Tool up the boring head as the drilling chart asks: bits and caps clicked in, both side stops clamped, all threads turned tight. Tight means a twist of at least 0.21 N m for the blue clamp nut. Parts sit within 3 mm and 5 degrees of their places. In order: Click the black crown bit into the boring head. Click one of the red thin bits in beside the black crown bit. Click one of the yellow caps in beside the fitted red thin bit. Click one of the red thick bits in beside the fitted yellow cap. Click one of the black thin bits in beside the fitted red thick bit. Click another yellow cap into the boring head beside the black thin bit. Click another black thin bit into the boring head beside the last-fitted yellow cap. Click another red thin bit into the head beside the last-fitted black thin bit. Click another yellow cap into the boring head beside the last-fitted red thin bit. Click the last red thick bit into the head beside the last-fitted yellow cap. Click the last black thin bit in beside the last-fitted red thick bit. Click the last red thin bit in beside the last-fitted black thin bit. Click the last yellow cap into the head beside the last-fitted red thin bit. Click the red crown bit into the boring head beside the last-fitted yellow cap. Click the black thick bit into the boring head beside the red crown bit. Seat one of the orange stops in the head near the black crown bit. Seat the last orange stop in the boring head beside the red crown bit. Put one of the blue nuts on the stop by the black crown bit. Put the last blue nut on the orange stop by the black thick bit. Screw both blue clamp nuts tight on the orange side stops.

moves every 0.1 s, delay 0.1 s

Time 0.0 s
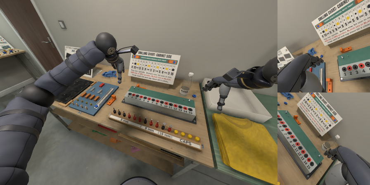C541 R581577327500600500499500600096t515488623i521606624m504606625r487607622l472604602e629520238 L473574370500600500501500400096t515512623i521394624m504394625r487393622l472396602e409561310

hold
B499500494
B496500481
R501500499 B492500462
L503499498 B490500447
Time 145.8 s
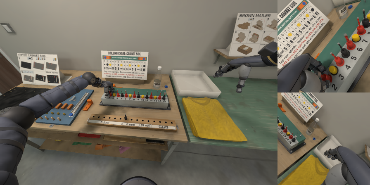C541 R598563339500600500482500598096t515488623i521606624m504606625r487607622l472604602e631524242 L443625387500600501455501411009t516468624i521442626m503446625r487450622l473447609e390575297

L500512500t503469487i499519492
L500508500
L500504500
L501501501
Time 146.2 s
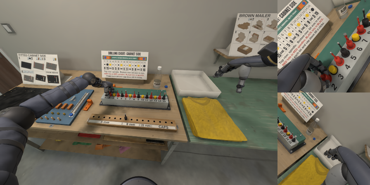C541 R598563339500600500482500598096t515488623i521606624m504606625r487607622l472604602e631524241 L443625386500600501455501411008t516467624i524442626m503445625r487450622l473447609e390575297

L501499501
hold
L501499501
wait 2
Lt502485495i497510497m501505498
Lt500500499i500501500m500501500
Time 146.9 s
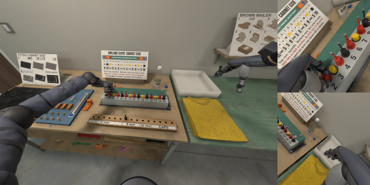C541 R598563339500600500482500598096t515488623i521606624m504606625r487607622l472604602e631524241 L443624386500600500455500411008t516467624i523442626m503445625r487450622l473447609e390575296

Lt500501500i500499500m500499500r500498500l500498500
Lt500502500i501498500m500497500r500497500l500497500
Lt500502500i501496500m500496500r500495500l500495500
Lt500506500i500491500m500490500r500492499l499489500
Lt500508500i498491499m500489500r500487500l500490500
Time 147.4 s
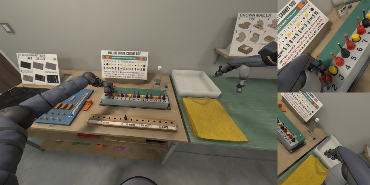C541 R598563339500600500482500598096t515488623i521606624m504606625r487607622l472604602e631524241 L443624386500600500455500411015t515471624i524440626m503442625r487447622l473444609e390575296

Lt500504500m501492500r500490500l500492500
Lt499500500i498498499r500491500l500492500
Lt500498500
hold
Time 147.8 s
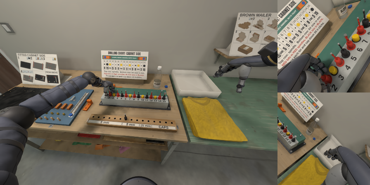C541 R598563339500600500482500598096t515488623i521606624m504606625r487607622l472604602e631524241 L443624386500600500455500411030t515477624i522431625m504432625r487434622l472433609e390575296

hold
L500492500
L500479500
L502466496
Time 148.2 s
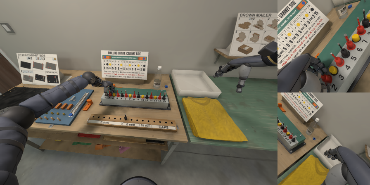C541 R598563339500600500482500598096t515488623i521606624m504606625r487607622l472604602e631524241 L443623386500600500455500411028t515475624i522432625m504432625r487431621l472429609e390574296

L507458490
L515466479
L524486467e490493492
L530503459e490498491
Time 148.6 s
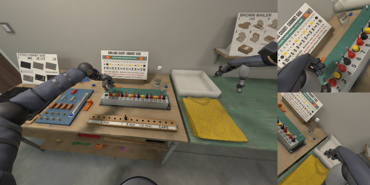C541 R598563339500600500482500598096t515488623i521606624m504606625r487607622l472604602e631524241 L446608382500600500455500411028t515475624i522432625m504432625r487431621l472429609e388569296

L532508456
L532509456
L532509456
L532509457
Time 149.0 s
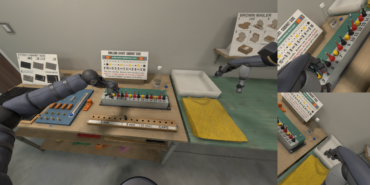C541 R598563339500600500482500598096t515488623i521606624m504606625r487607622l472604602e631524241 L459610364500600501455500411028t515475624i522432625m504432625r487431621l472429609e385569292

L532509457
L530515460
L525526466e508513504
L517536477
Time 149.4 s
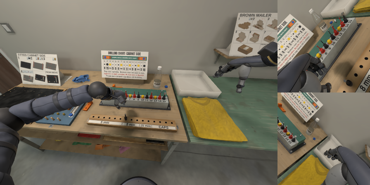C541 R598563339500600500482500598096t515488623i521606624m504606625r487607622l472604602e631524241 L473615346500600501455501411028t515475624i522432625m504432625r487431621l472429609e387574293

L508542490
L501540497
L499532500
L500519500
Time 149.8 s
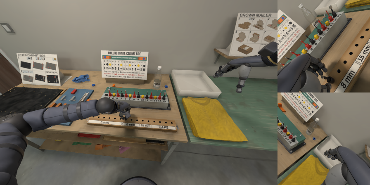C541 R598563339500600500482500598096t515488623i521606624m504606625r487607622l472604602e631524241 L477631339500600500455500411028t515475624i522432625m504432625r487431621l472429609e389582292

L500508500
L500502500
hold
hold
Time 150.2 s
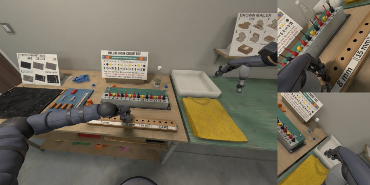C541 R598563339500600500482500598096t515488623i521606624m504606625r487607622l472604602e631524241 L477636340500600500455500411028t515475624i522432625m504432625r487431621l472429609e389584292

Lt500496500i499504500m500505500r500505500l500505500
hold
Lt500496500i500504500m500505500l500505500
Lt500497500i500504500m500505500r500505500l500505500
Lt500497500i500504500m500505500l500505500
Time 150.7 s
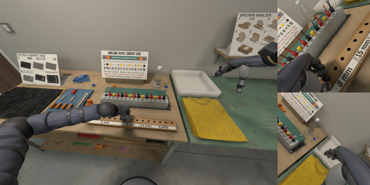C541 R598563339500600500482500598096t515488623i521606624m504606625r487607622l472604602e631524241 L477636340500600500455500411020t515471624i521435625m504436625r487436621l472434609e389584292

Lt500497500i500504500m500505500r500505500l500505500
Lt500496500i500504500m500505500r500505500l501505500
Lt500501500i500499500m500505500r500505500l501505500
Li500499500m500505500r500505500l500505500
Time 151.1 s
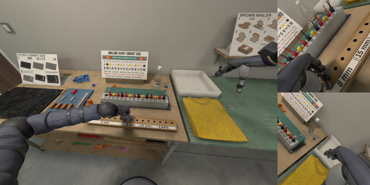C541 R598563339500600500482500598096t515488623i521606624m504606625r487607622l472604602e631524241 L477636340500600500455500411014t515469624i521439626m504442625r487442621l472440609e389584292

Lt500492498i500505499m500501499
Lt501483495i500509497m500502498
Lt500487497i500506499m500500499
L500492500t501488497i499507498m500502499
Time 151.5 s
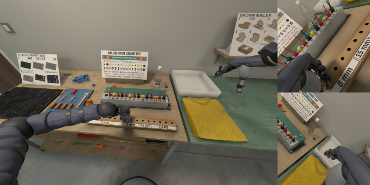C541 R598563339500600500482500598096t515488623i521606624m504606625r487607622l472604602e631524241 L477636340500600500455500411011t515468624i521440625m504444625r487446621l472445609e389584292

L500478500t502487496i499509497m500504498
L500463500t502486496i499511496e498480506
L500453500t502485495i499513496m501506497r500502500l500501500e498474508
L499447502t502482494i499513496
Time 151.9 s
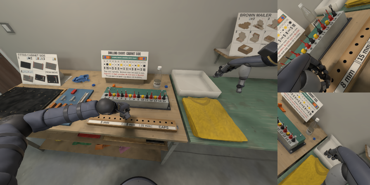C541 R598564339500600500482500598096t515488623i521606624m504606625r487607622l472604602e631524241 L477628339500600500455500411010t515467624i521439626m503444625r487446621l472445609e389580293

L496446504t502480493i499514495m501506498
L487456514t502479492i499515494
L475474528
L466489538m500506497
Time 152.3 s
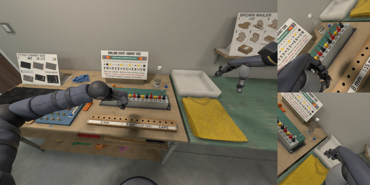C541 R598563339500600500482500598096t515488623i521606624m504606625r487607622l472604602e631524241 L475607342500600500455500411009t515466624i521439626m504444625r487448621l472446609e387570295

L462496541
L463497542
L463498542e496494497
L463497541
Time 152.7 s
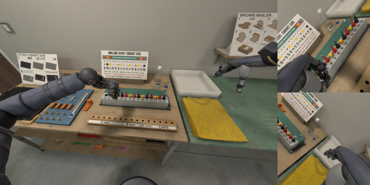C541 R598563339500600500482500598096t515488623i521606624m504606625r487607622l472604602e631524241 L460604359500600499455500411009t515466624i521439626m504445625r487448621l472446609e384568291

L463497541
L464499541
L464501541
L470512533
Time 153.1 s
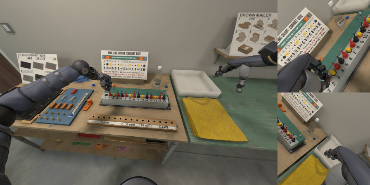C541 R598563339500600500482500598096t515488623i521606624m504606625r487607622l472604602e631524241 L444603377500600499455500411009t515465624i521439626m504445625r487448621l472446609e385566293

L482530520t503480493i499517494
L491538509
L497532503
L500520500
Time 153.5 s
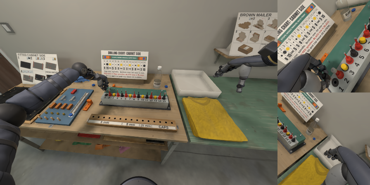C541 R598563339500600500482500598096t515488623i521606624m504606625r487607622l472604602e631524241 L435613387500600499455500411008t515465624i522439626m504445625r487448621l472446609e388570295

hold
L500501499
hold
hold
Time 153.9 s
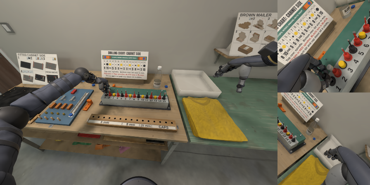C541 R598563339500600500482500598096t515488623i521606624m504606625r487607622l472604602e631524241 L435618387500600500455500411008t515465624i522439626m504445625r487448621l472446609e388573295

L499501499
L498503498501500499500
L498504499
L499504500
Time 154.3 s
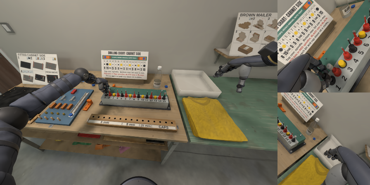C541 R598563339500600500482500598096t515488623i521606624m504606625r487607622l472604602e631524241 L434619386500600500455501411008t515465624i522439626m504445625r487448621l472446609e387573294

L500504500
L501505500
Lt503481493i498518493m501505498
hold
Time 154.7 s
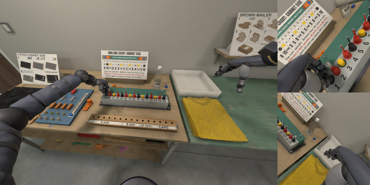C541 R598563339500600500482500598096t515488623i521606624m504606625r487607622l472604602e631524241 L434621387501600501455501411008t515465624i522439626m504445625r487448621l472446609e387574294

hold
L500507500t503477491i497520492
L500513499t503472488i497522491m500506497e500501500
L500516499499500500500i498523490
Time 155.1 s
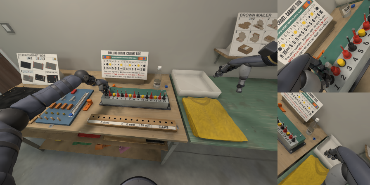C541 R598563339500600500482500598096t515488623i521606624m504606625r487607622l472604602e631524241 L434621387501600501455501411008t516466624i522439626m504446625r487448621l472446609e387574294

L500517500m501506497
L499518500m501505498
L500518500
Lt501470486i504520492m501506497
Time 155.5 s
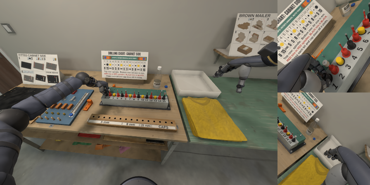C541 R598563339500600500482500598096t515488623i521606624m504606625r487607622l472604602e631524242 L434625387501600501455502411008t518465624i516438626m504447624r487448621l472446609e387575294

hold
L501509500
L502504500
L502501501
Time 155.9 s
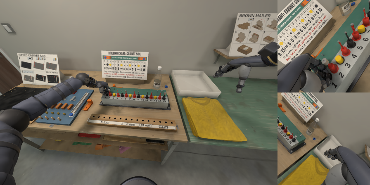C541 R598563339500600500482500598096t515488623i521606624m504606625r487607622l472604602e631524241 L434625387501600501455501411006t519464623i523438626m504448624r487448621l472446609e387575294

L502499501
hold
L503499500
hold
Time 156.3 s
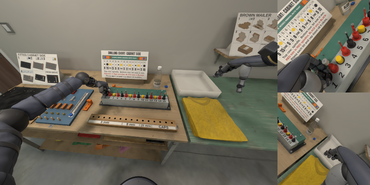C541 R598563339500600500482500598096t515488623i521606624m504606625r487607622l472604602e631524241 L434625386501600500455500411006t518464623i523438626m504448624r487448621l472446609e387575294

hold
Lt501478491i497516495m500504498
Lt500492498i499505499m500501500
Lt500501500i500499500m500499500r500499500l500499500
Lt500502500i501498500m500498500r500497500l500497500
Lt500503499i501497499m500497499r500496500l500496500
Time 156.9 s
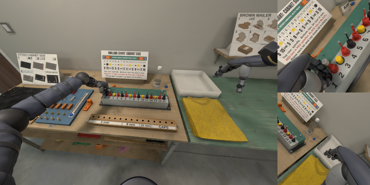C541 R598563339500600500482500598096t515488623i521606624m504606625r487607622l472604602e631524241 L434625386501600500455501411009t518466624i523437627m504447624r487448621l472446609e387575293

Lt500503500i501496500m500495500r500495500l500495500
L502499500t498512500i499490499m500482500r500486500l500485500
Lt498517501i498486500m501475501r500482500l500479500
Lt498514501i498490500m500480501l500483500
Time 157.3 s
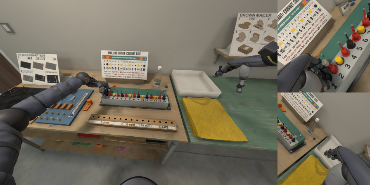C541 R598563339500600500482500598096t515488623i521606624m504606625r487607622l472604602e631524241 L434625386501600500455501411021t518471624i523431626m504440624r487441621l472438609e388575294

Lm500491501r500488500l501489500
Lt499502500m500499501r500493500
Lr500495500
Li500500499m500501500
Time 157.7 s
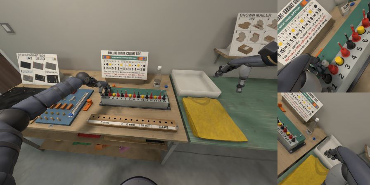C541 R598563339500600500482500598096t515488623i521606624m504606625r487607622l472604602e631524241 L434624386501600500455501411049t516485625i521421626m504421625r487423621l472419610e388575294

hold
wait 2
L500498500
L500487500
L500473500
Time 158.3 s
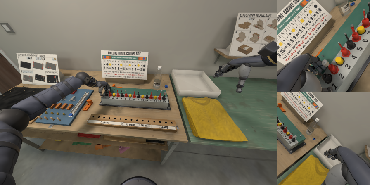C541 R598563339500600500482500598096t515488623i521606624m504606625r487607622l472604602e631524241 L434624386501600500455501411048t515485624i522421625m504422625r487421621l473419610e387575294

L500461498
L499455493
L498459480
L496467467500499500500e477484478
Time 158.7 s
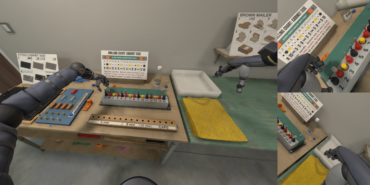C541 R598563339500600500482500598096t515488623i521606624m504606625r487607622l472604602e631524241 L434607384501600501455501411048t515485624i522421625m504422625r487421621l473419610e386569293

L494476456500498500500
L493482450499498500500
L494486448
L495488451499499500500
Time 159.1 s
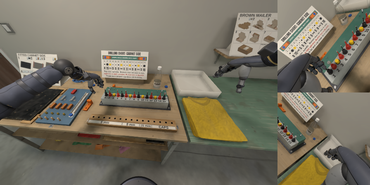C541 R598564339500600500482500598096t515488623i521606624m504606625r487607622l472604602e631524241 L432597366501600501457501410048t515485624i522421625m504422625r487421621l473419610e376564282

L496491460499499501500
L497493471
L499496484
hold
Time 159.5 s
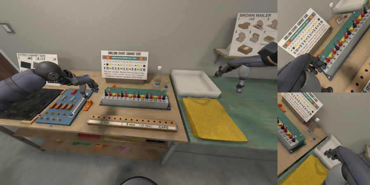C541 R598564339500600500482500598096t515488623i521606624m504606625r487607622l472604602e631524241 L430593350500600501458501409048t515485624i522421625m504422625r487421621l473419610e368562270

L500501500499499499500
hold
hold
hold
Lt500503500i500496501m500498500r500501500
